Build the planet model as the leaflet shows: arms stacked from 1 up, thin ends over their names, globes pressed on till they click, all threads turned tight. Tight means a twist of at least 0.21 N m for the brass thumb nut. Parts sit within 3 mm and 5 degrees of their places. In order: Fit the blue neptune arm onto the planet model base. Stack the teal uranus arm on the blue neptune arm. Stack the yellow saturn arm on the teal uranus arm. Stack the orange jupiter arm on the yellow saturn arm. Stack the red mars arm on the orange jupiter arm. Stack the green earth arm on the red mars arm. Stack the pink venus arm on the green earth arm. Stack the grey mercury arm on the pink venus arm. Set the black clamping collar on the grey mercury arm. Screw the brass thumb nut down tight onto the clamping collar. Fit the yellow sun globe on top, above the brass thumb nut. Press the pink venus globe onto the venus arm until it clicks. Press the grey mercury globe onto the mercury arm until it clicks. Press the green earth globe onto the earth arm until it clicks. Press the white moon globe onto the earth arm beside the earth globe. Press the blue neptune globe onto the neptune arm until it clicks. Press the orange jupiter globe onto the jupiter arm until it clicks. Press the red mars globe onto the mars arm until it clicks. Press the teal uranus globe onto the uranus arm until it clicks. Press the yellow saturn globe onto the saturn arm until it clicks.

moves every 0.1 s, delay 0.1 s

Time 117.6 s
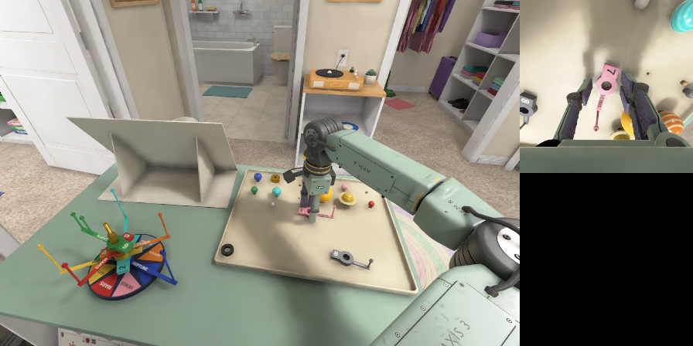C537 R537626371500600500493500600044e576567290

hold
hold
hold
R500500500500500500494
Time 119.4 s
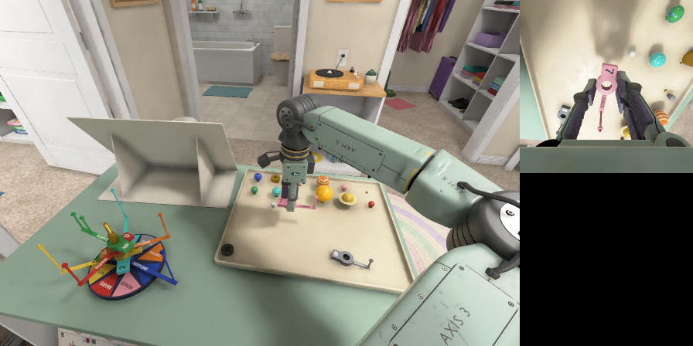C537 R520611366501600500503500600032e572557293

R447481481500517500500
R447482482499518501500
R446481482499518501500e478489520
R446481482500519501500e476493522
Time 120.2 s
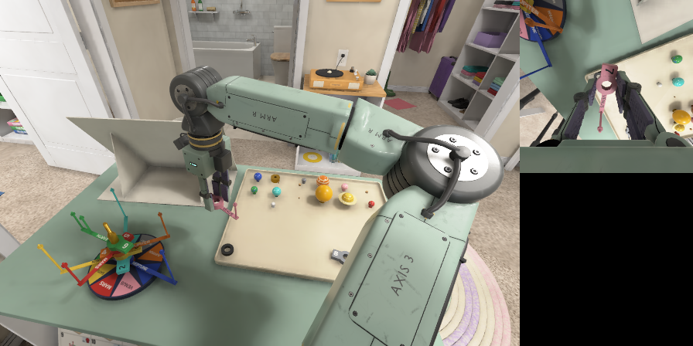C537 R472593349500600500555499584032e552545309

R447482482500518500500e460490520
R447483482500517500500e457495521
R448485482500515501500e456495518
R448487482500513501500e454497517
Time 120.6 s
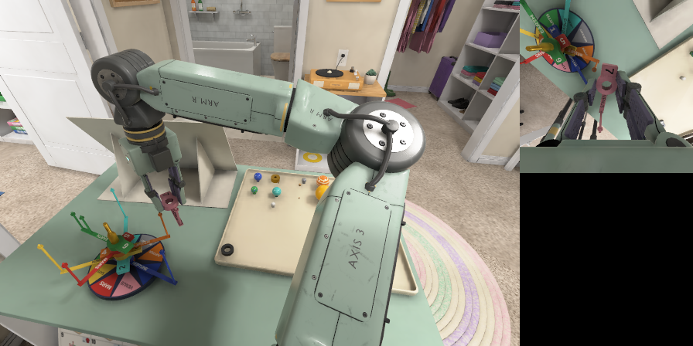C537 R449586341501600501575499566032e535542319

R452491484500510500500e456501515
R456496485500508501500e459500511
R467503489e471499505
R476508491e479501504
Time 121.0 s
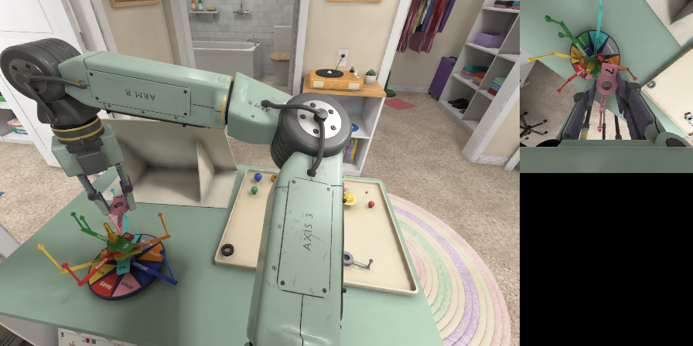C537 R428582334500600500584500554032e515541325

R486510495
R494509498500500500500
R499505500
hold
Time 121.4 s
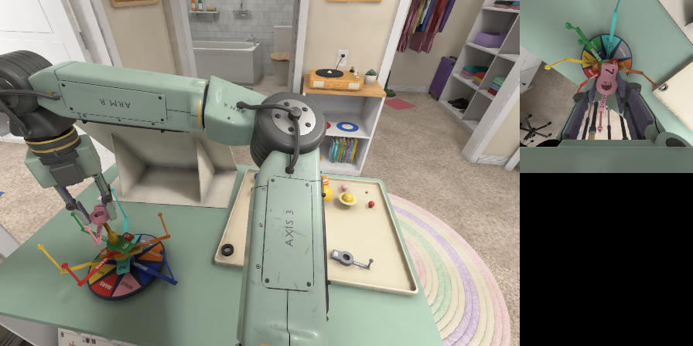C537 R421586331500600500585500553032e509542326

hold
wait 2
R501503500
R501508500
R500512500
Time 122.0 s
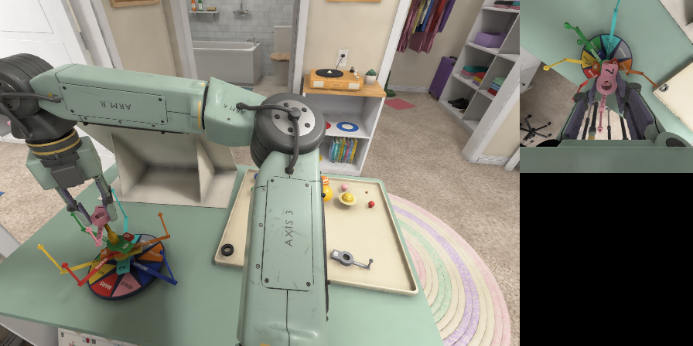C537 R421587331500600500585500553032e509542326

R499515500
R500516500
R500516500
R500516500
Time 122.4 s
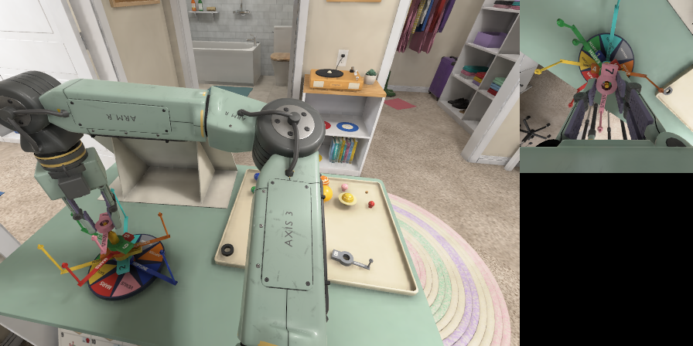C537 R421593331500600500585500553032e510544327

R500516500
R500517500
R500517500
R500513500
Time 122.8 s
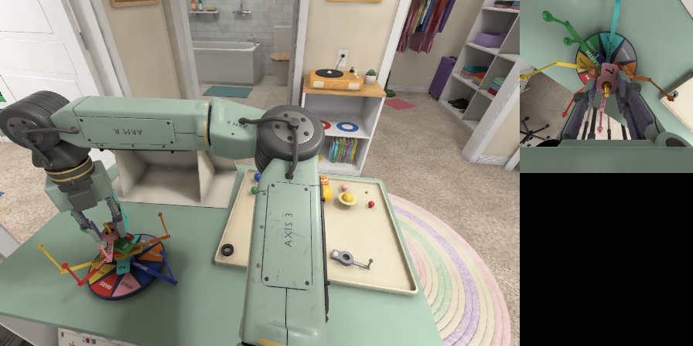C537 R421600331500600500585500553032e510547329

R500507500
hold
hold
hold
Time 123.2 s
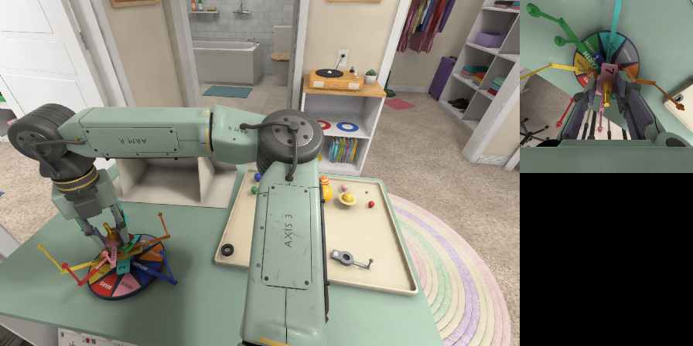C537 R421604331500600500585500553032e511549329

hold
R500500500500500500510
hold
hold
hold
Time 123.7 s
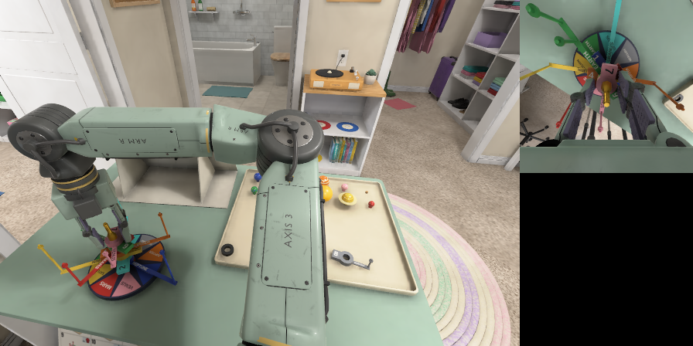C537 R421604331500600500585500553042e511549329

hold
hold
R500495500
R500488500
R500478500
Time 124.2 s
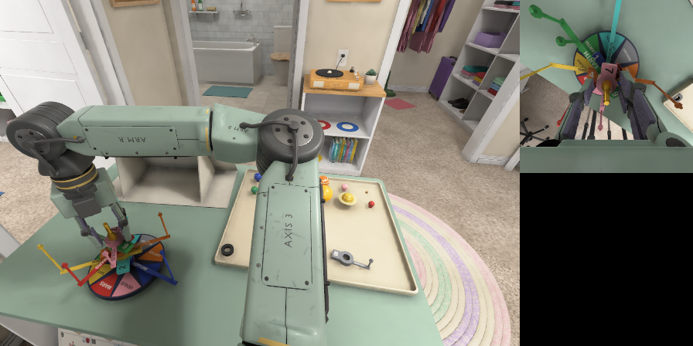C537 R421602331500600500585500553042e511549329

R500470500500500500506
R500468500
R501471500
R508479500
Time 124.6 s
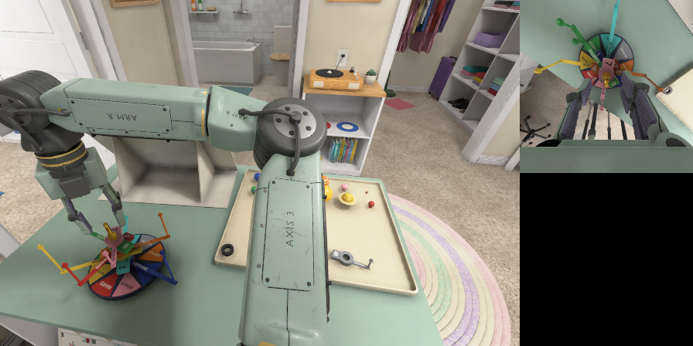C537 R421590331500600500585500553048e510544327

R518488501
R531496501500499500500
R542501501500497500500e540508494
R550506501500495500500e548514492
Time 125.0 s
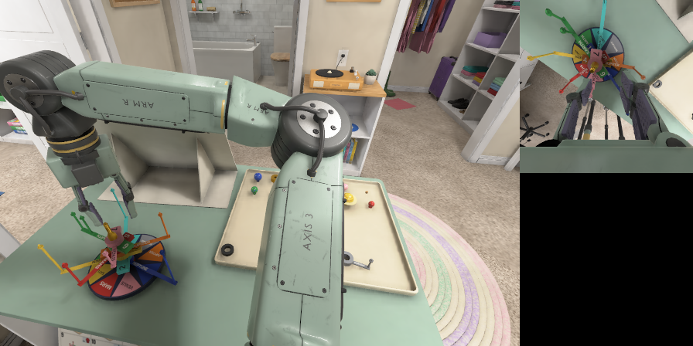C537 R431585331500600501584500554048e517541325

R556510502500493500500e553518488
R558513501499492500500
R558514501499492499500
R559514502500491499500e550517474
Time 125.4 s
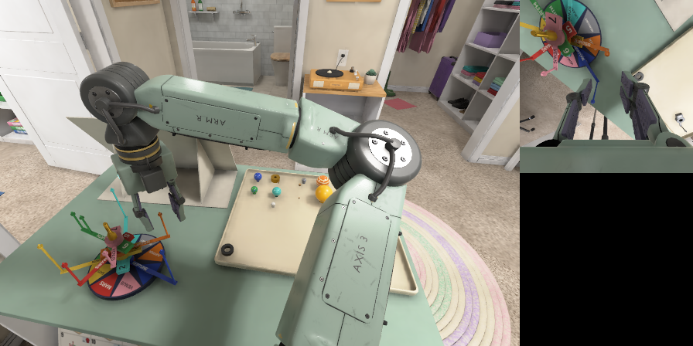C537 R455590332499600501578501562048e540549319

R560515502500490499500e551510465
R558515501499490499500e547506460
R559515501499490499500e544505455
R558515501500489499500e540505453
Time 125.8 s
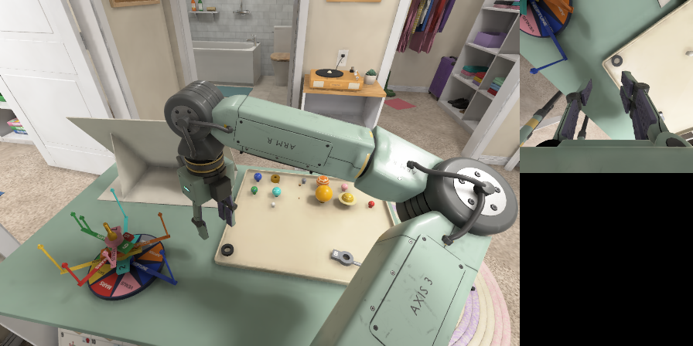C537 R480596332499600500569500573048e561554305

R558515501500489499500e535505452
R557515501499490500500e530506452
R558514501500490500500e525504450
R558514501500491499500e521510455
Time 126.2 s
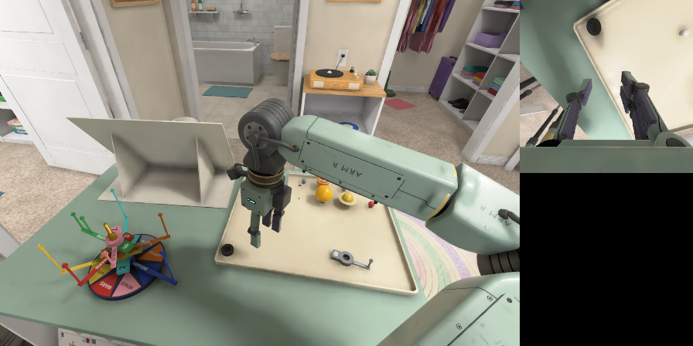C537 R506603333499600500556501583048e577558284

R557515501500491499500e517515460
R556516502500492499500e513506459
R556515502500493499500e509503463
R552515501500494499500
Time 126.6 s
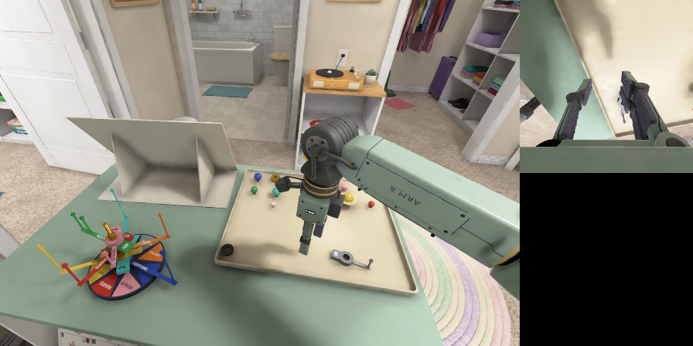C537 R530609333499600500545500589048e585562265

R547516501500495499500
R536514501
R527512500
R517510500
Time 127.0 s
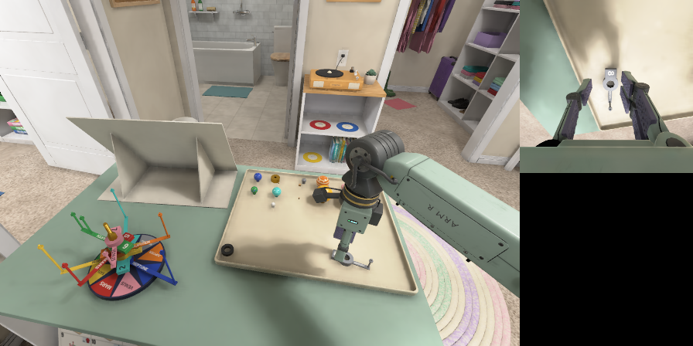C537 R549616334500600500540500592048e588567254

R509507501
R504504501
R501501500500500500500
hold
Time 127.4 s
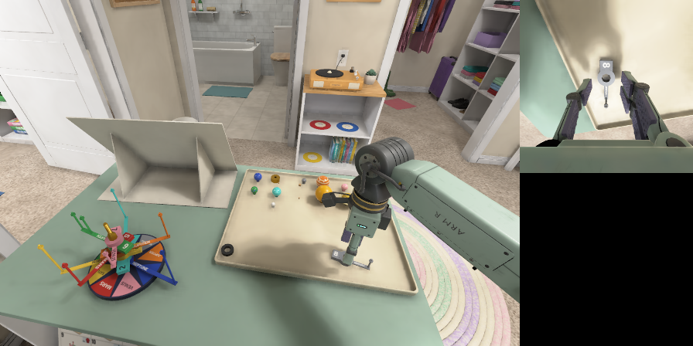C537 R553618334500600500540500591048e589569252

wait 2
R499504500
R499508500
R500513500
R500516500
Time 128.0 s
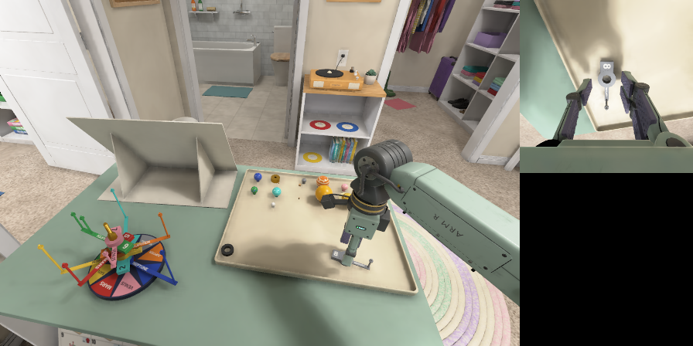C537 R553620334500600500540500592048e589570252

R500515500
R500509500
R500504500
hold
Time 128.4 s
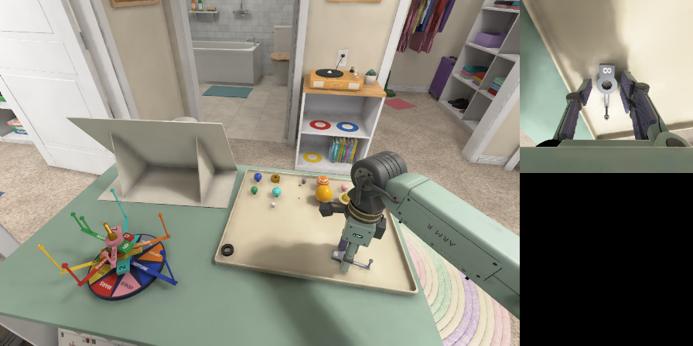C537 R553626334500600500540500592048e589573251

hold
R500500500500500500480
hold
hold
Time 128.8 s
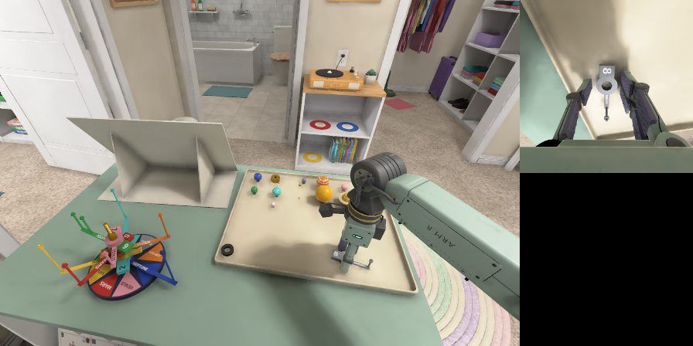C537 R552626334500600500540500592046e589573251

hold
hold
hold
R500500500500500500495
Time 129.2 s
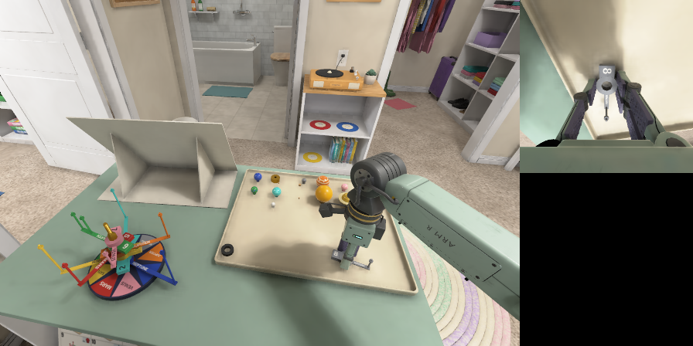C537 R552626334500600500540500592032e589573251

hold
hold
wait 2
R500495500
R500489500
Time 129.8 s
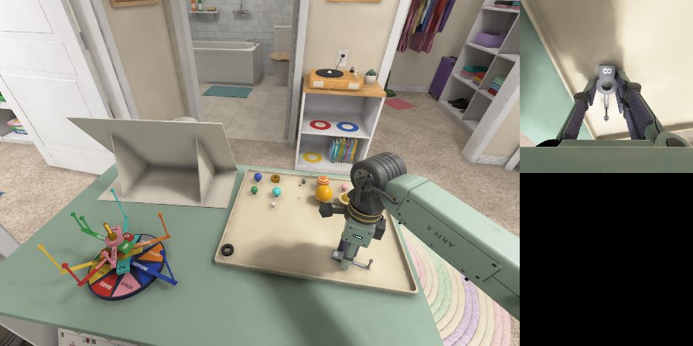C537 R552626334500600500540500592031e589573251

R498479500
R495471500500499500500
R487466500500496500500
R478465500500492500500
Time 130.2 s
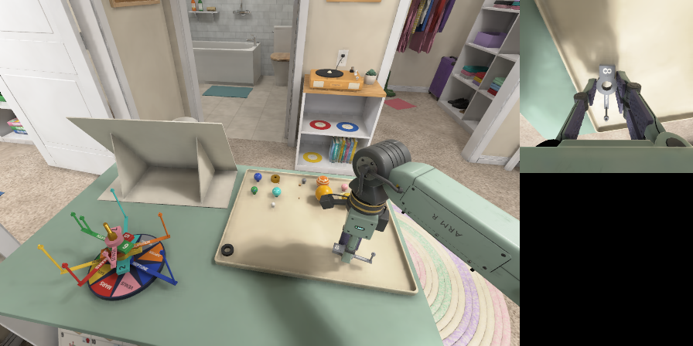C537 R551618334500600500540500592031e588568252

R467467499500488500500e492468512
R458471499500485500500e489465517
R451477499500483500500
R446481499499480501500
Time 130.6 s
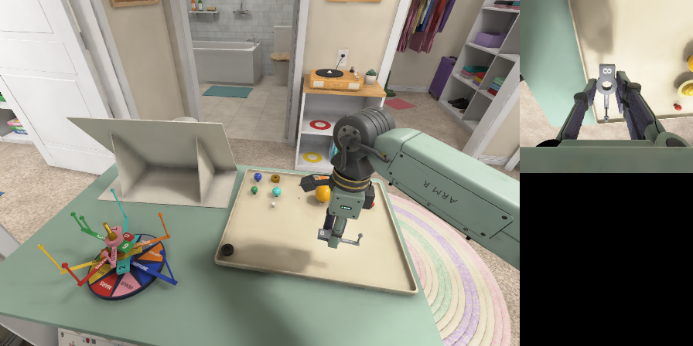C537 R538603333501600500524499597031e585556257

R445486499499479501500
R443488499500477501500
R443490499500476501500
R445492499500476500500
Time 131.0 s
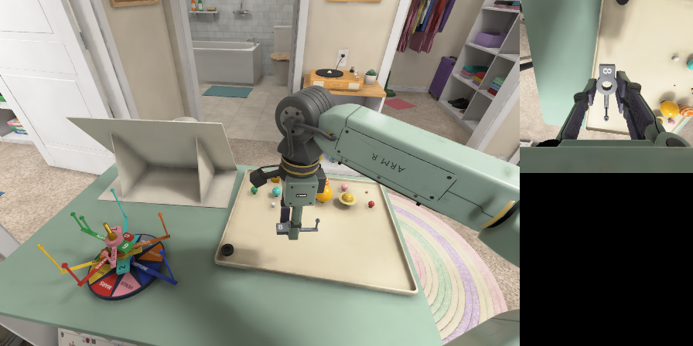C537 R514596333500600500492500600031e580551273

R444492499500476500500
R443492499500475501500e471499548
R445492499500476501500e469501546
R444492499500475501500e463497544
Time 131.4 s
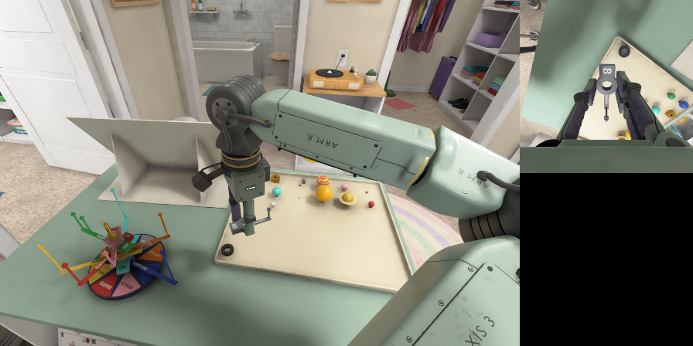C537 R493593332501600500462501592031e569548292

R443491499500476501500
R442491499500477501500
R443492499500478500500
R444493499501480500500
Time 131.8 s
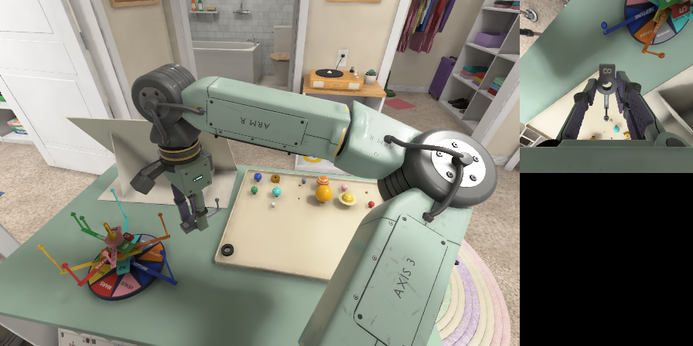C537 R465589332500600499428501569031e551546311

R443493499501481501500
R444493499500483501500
R447494500500487501500
R454496500501491501500
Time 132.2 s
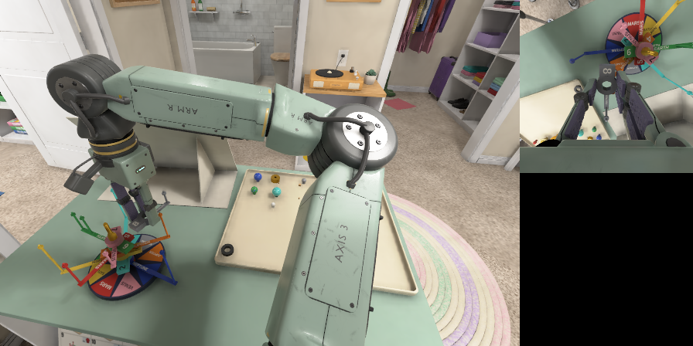C537 R441586331501600499411501546031e528543322

R463499500501495501500
R472502500
R482503500
R490504500
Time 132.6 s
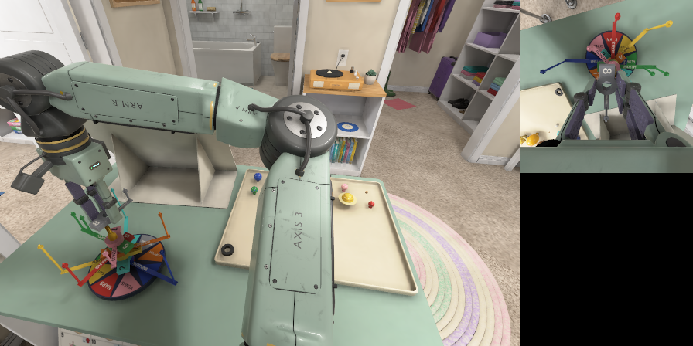C537 R424585331501600500407501538031e512542326

hold
R499501501
hold
hold
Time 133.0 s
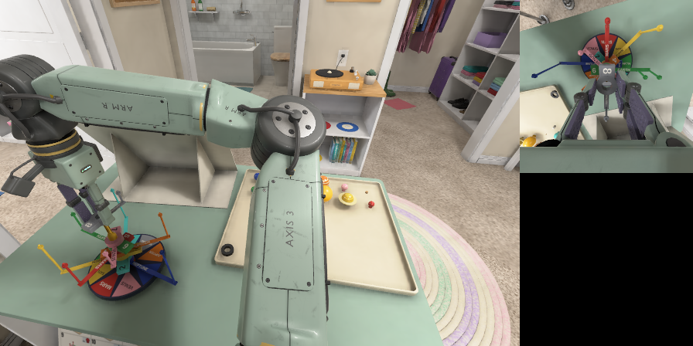C537 R421586331500600500408500538031e510543327

hold
R501503500
R500506500
R500510500
R500513499
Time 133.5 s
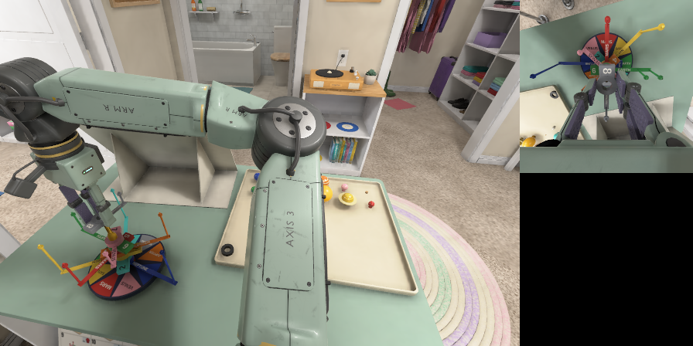C537 R421588331500600500408500538031e510543327

R500514500
R500513500
R500513500
R500514500
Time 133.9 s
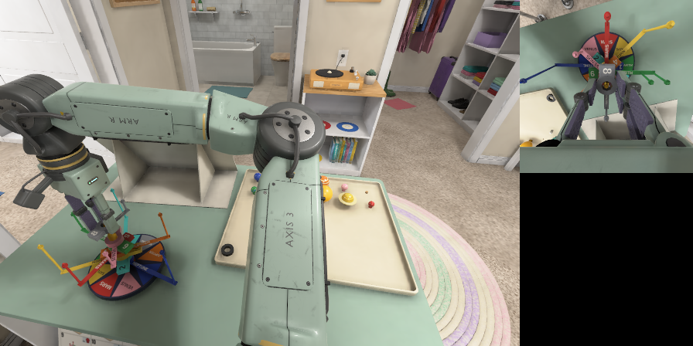C537 R421593331500600500408500538031e510546328

R500514500
R500513500
R500509500
R500506500
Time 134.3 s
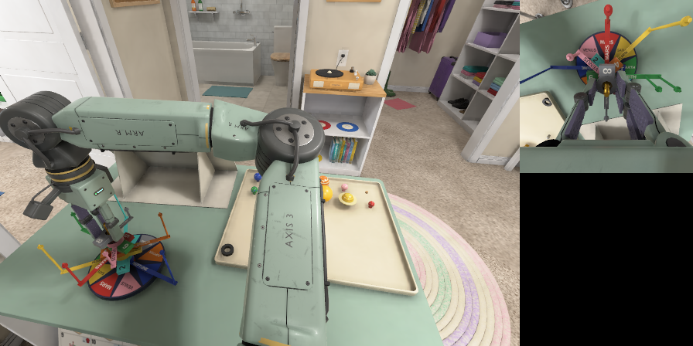C537 R421599331500600500408500538031e511549329

hold
hold
hold
R500500500499499500510
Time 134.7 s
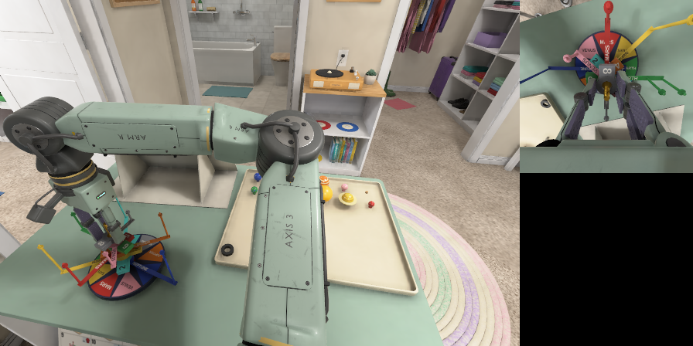C537 R421601331500600500408500538031e511549329

hold
R500500500500500500500
hold
hold
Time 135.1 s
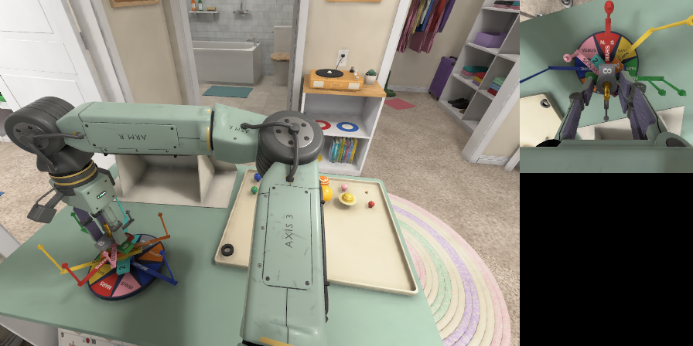C537 R421601331500600500407500538042e511549329

hold
R500495500
R500488500
R501478500500501500500
R504470501500503500497
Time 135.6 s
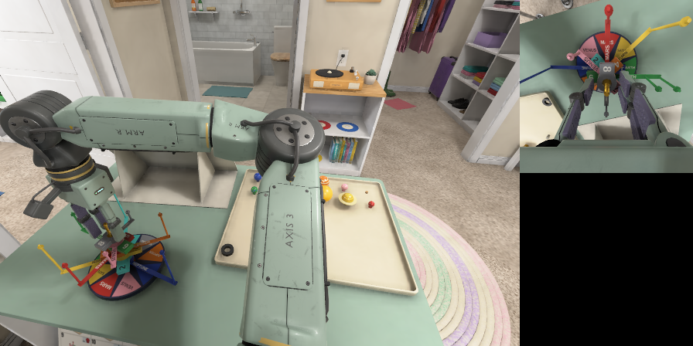C537 R421597331500600500407500538042e511548329

R511467502501508500500
R520469504502513499500
R532479507502518498500e524489490
R542488509503524498500e532499491
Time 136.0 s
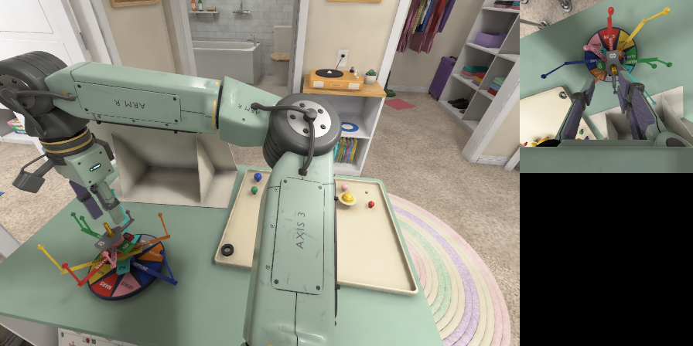C537 R427584332501600502414500551039e514542325

R548498510503529497500
R552505511503532496500
R550510511502533496500
R549515510502535495500
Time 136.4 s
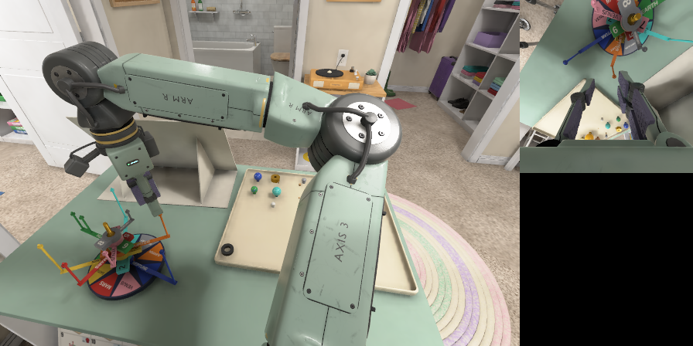C537 R449584337506600505444500583039e530540320

R547519510501535495500e529504487
R547524510501535495500e528515492
R542530509500532495500e525514492
R539536508500531495500
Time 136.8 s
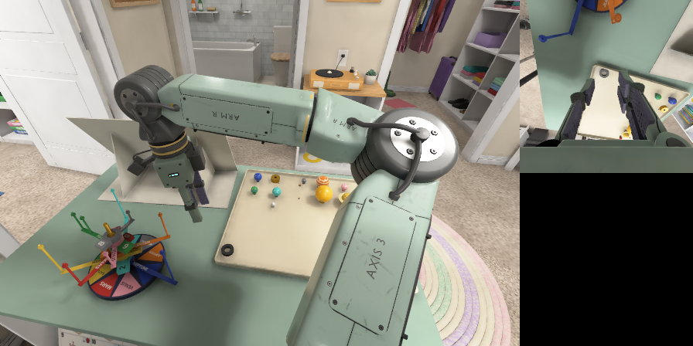C537 R469593341515599501493500600039e544542313

R529539505500526496500
R521540504500520497500
R512536502500513498500
R506530501500507498500
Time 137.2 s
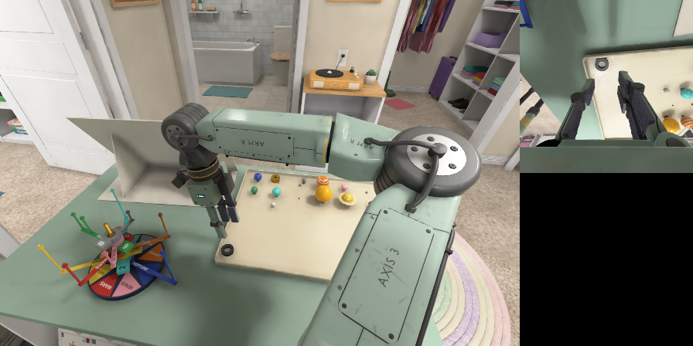C537 R480608343519598495526500597039e552547310

R502520500
R501513500
hold
R500501500
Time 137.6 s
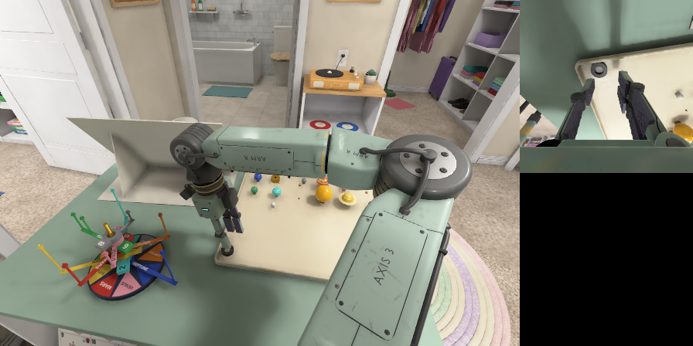C537 R482618343520598493532500595039e552550312

hold
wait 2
R500504500
R500510500
R500513500
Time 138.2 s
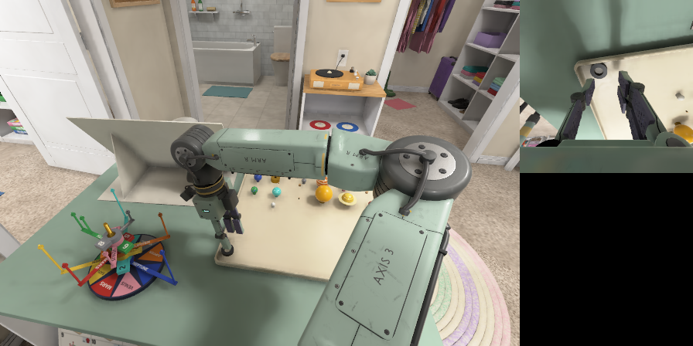C537 R482619343520598494532500595039e552551312

R500513500
R500510501
R500507501
R502503501
